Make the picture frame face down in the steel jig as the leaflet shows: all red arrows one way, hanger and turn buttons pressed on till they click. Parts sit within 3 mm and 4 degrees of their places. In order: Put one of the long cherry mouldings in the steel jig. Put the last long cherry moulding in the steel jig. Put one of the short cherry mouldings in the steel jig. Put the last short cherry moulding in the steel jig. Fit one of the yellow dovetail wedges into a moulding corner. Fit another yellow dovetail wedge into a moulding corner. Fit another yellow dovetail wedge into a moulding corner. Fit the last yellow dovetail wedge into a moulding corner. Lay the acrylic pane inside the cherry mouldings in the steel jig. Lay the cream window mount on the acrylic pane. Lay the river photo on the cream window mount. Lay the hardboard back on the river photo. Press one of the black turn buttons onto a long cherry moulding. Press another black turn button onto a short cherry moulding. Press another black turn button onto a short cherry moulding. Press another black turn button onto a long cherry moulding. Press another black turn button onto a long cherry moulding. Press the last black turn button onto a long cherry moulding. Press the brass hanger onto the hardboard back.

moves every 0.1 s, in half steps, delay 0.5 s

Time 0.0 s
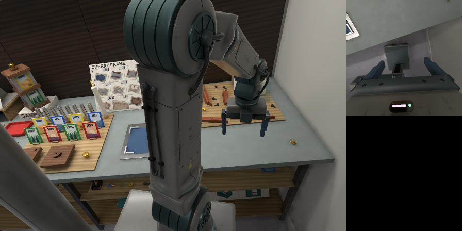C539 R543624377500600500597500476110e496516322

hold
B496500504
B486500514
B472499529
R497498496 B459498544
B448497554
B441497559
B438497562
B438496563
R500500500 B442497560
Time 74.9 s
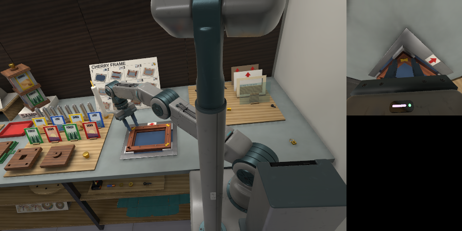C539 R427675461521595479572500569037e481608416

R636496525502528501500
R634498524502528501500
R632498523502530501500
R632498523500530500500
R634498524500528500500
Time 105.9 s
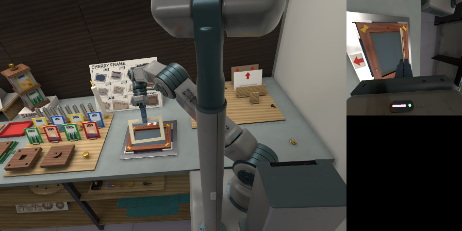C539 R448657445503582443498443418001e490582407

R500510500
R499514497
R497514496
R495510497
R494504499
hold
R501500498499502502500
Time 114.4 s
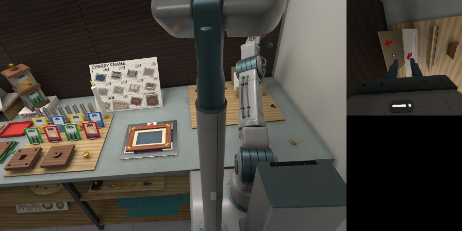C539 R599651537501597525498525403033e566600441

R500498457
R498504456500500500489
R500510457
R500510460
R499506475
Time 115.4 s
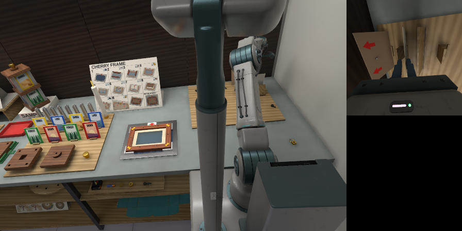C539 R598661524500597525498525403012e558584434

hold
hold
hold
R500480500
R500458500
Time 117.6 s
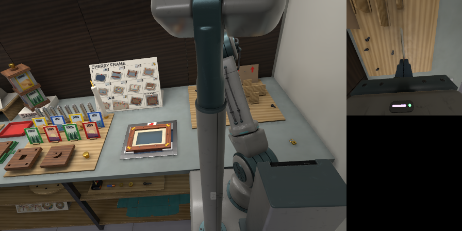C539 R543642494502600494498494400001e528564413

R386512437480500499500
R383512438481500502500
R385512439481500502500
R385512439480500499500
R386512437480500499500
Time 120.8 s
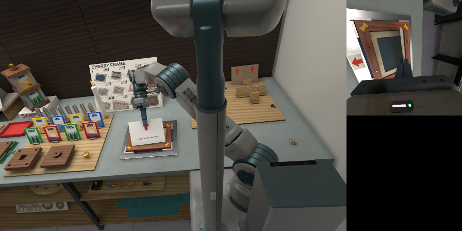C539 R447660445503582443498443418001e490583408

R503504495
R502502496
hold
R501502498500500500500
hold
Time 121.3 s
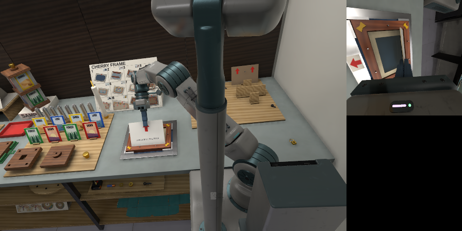C539 R448661443499582443498443418001e491581407

R500502500500500500511
hold
hold
hold
R502498501500500500518
R501492507
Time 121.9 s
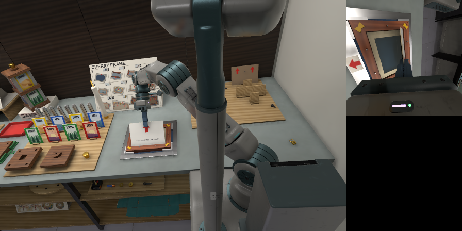C539 R448661443498582443498443418001e491581407

R502488514
R502506523
R501526530
R500540531
R500542527
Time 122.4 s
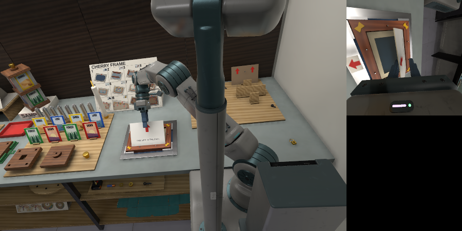C539 R448661443498582443498443418030e491581407

R501542521
R501538516
R502530510e490522506
R501522507
R499512506
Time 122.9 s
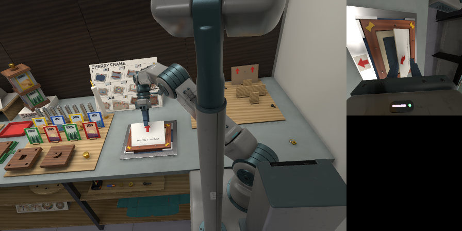C539 R448666450498582443498443418030e490588413

R499504511
R501498512
R501498512
R501500512
R501500512
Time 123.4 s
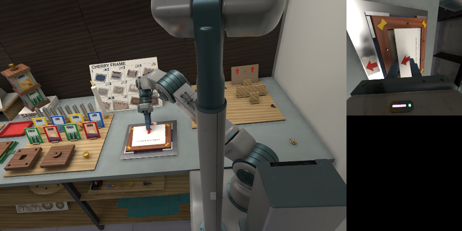C539 R449675453498582443498443418030e489594415

R501500507
hold
hold
R500480500500500500503
R504454502
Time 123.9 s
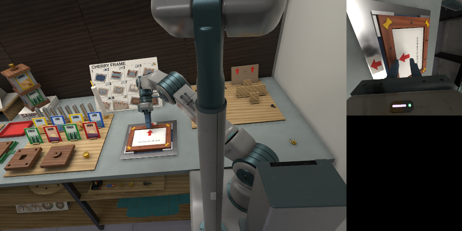C539 R449675456498582443498443418030e489597418

R513424509504500500500
R528406519507500499500
R555404537512500499500
R581420553516500499500
R600444565520500501500
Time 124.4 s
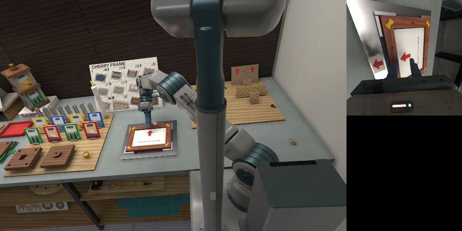C539 R449672457498582443498443418033e490595417

R606466570522500500500
R610484575523500498500
R612494575523500498500
R614498576525500499500
R614500576525500499500
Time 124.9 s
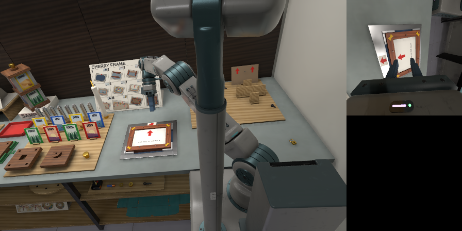C539 R462650466498588452498452412033e500582415

R612500575525500499500
R612502575523500498500
R612500575525500499500
R612500575525500499500e536502518
R613500574526500498500
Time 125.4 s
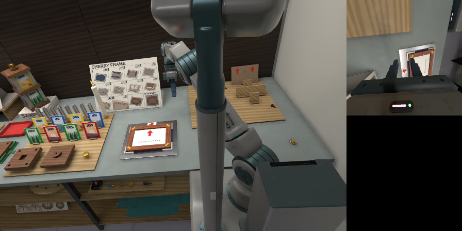C539 R493647485498596472497472404033e511575417

R610500575525500499500
R612500575525500499500
R614500576525500499500
R612500575525500499500
R612500575525500499500
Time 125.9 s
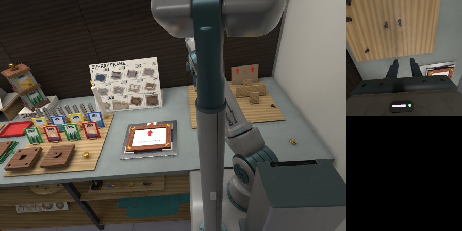C539 R523647505499600494497494400033e522575423

R612500575525500499500
R610502575525500499500
R612502575525500499500
R611502577527500500500
R608506574525500499500
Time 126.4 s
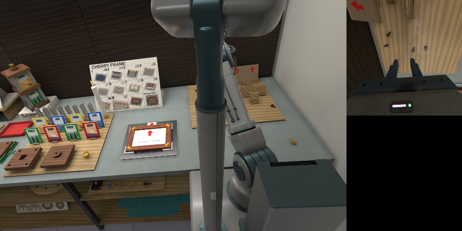C539 R553647525500599516497516401033e537580431

R599508569522500500500
R577512555520500501500
R554516539515500501500
R528512521
R511512510
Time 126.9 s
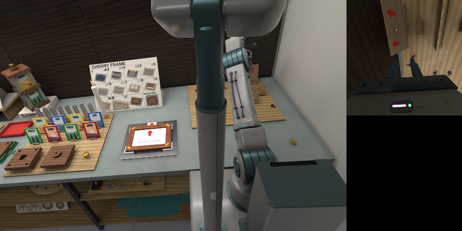C539 R583647544501593537498537407033e557594440

R503508504
hold
R500500500
hold
hold
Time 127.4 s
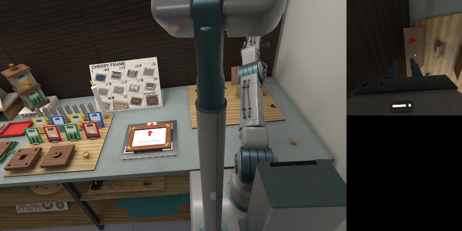C539 R599650555501588548498548412033e570610444

R500500500
hold
hold
R499516502
R499530502
R499536502
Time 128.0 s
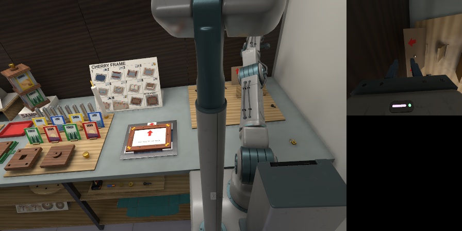C539 R599651555501588548498548412033e570610444

R501528498500500500497
R499514484496500500497
R499498470491500500500
R499494463488500501500
R500502462487500500492
R500508462487500500500
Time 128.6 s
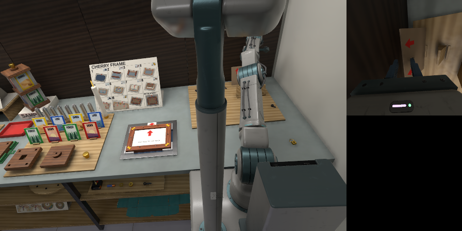C539 R600658555501588548498548412029e569610444

R499510463487500500492
R500512464487500500500
R499514468487500500500
R499508479
hold
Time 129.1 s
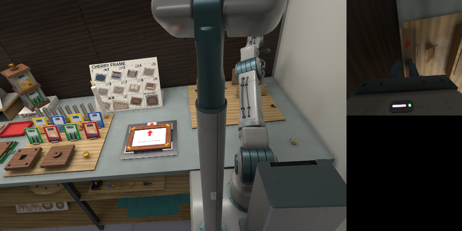C539 R599659546501592539498539408022e566601442

hold
R500500500498500499486
hold
hold
hold
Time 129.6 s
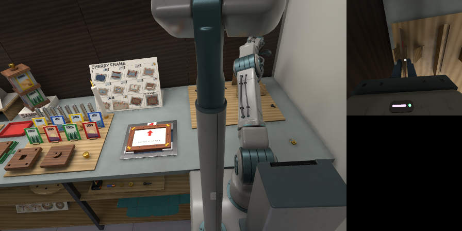C539 R599661539501595532497532405014e564598440

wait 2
R500482500
R500456500
R496420495499500502500
R484402487497500501500
R453408469491500500500
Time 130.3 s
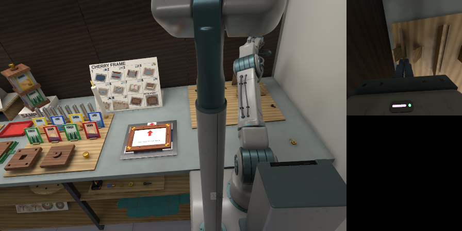C539 R599661540501595531498531405003e564598441

R420430450487500500500
R398466436483500498500e415426463
R388494429480500499500e407436461
R384510427478500500500
R385512425478500500500
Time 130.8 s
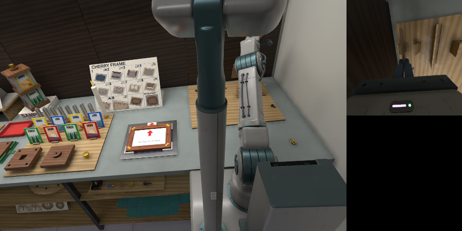C539 R595642536501596528497528404003e563592438

R384512425479500498500
R384512425479498498500
R384512425478498500500
R385514425478500500500
R384512425479500501500
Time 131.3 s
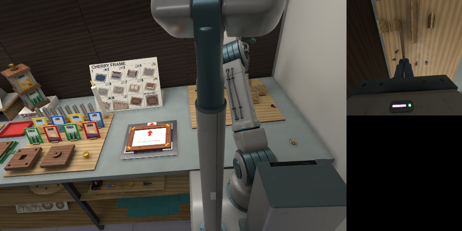C539 R566639519501599511497511401003e541576428

R384512425479500501500
R385510425479500498500
R385512425479500498500
R384512425478500500500
R385510425479500501500
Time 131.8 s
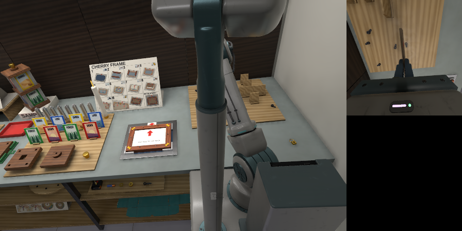C539 R535642499502600493498493400003e525569417

R387512426479500501500
R387512426479500501500
R387512426479500501500
R387512426479500498500
R385510425479500498500
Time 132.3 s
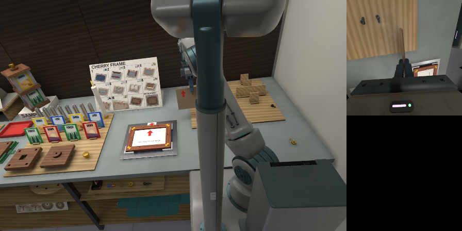C539 R504645480502596474498474403003e514568411

R387510426479500501500e449530490
R391512428481500502500e450532492
R399516435482500500500
R423522449484500501500
R448526466490502502500
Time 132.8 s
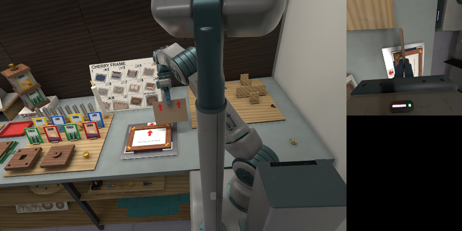C539 R473649460503590456498456410003e502573408

R476522485495502502500
R494516495
R500510500
hold
hold
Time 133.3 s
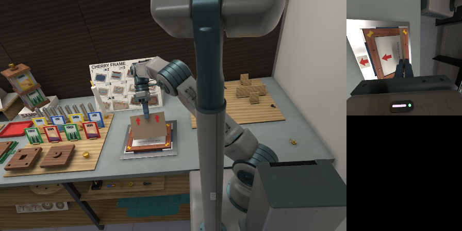C539 R449654446503583444498444417003e491581407

R502500501
hold
hold
hold
R501506498
R500512496
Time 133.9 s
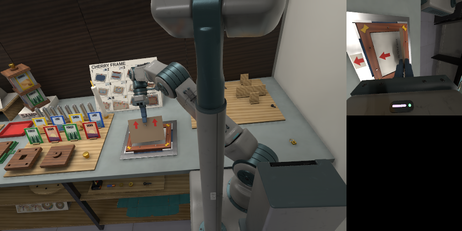C539 R448656445502582443498443418003e491582407

R499514497
R496512498
R496508498
R495504497
hold
R499500497
R504502497500502504500
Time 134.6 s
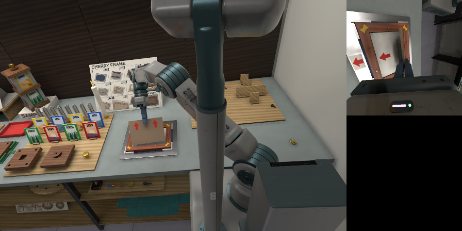C539 R448659445502582443498443418003e490583407

R506504496501504507500
R505504494
R503504495499502502500
hold
hold
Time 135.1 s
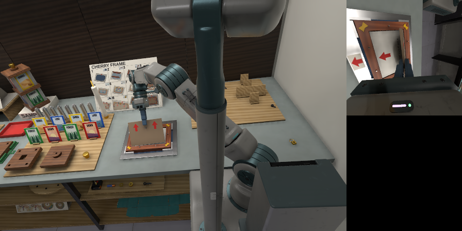C539 R448660444502582443498443418003e490583407

hold
R501502498502500501510
R501502498502500501508
hold
hold
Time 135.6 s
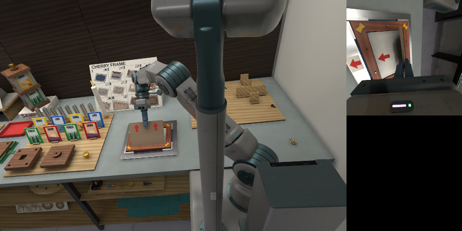C539 R448661443498582442498442418003e491581407

R502498501500500500518
R501494507
R500492513
R500508522
R501528530
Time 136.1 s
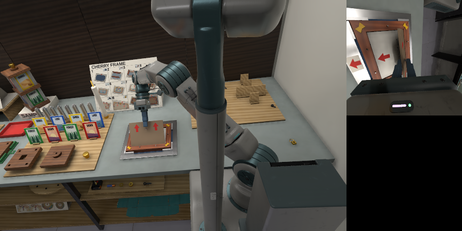C539 R448661443498582443498443418011e491581406

R502542530
R501544525
R501542521
R500538518
R501530512
